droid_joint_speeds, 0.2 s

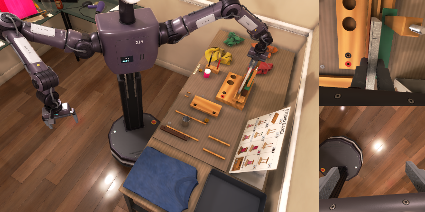R joints 12 118 -19 129 -68 17 125, 321 -400 1094, 0 0 -100, 0 -100 0, 110. L joints -24 126 -74 73 16 49 65, 172 768 1056, -1 0 -100, 74 68 0, 14. Torso joints 834. Base. Camera 999 -154 2000, -57 21 -80, 30 95 3

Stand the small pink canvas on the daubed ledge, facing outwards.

[0.00, 0.00, 0.00, 0.00, 0.00, 0.00, 0.00, 0.00, 0.00, 0.00, 0.00, 0.00, 0.00, 0.01, 0.00, 0.89, 0.000, 0.000, 0.000, 0.00]
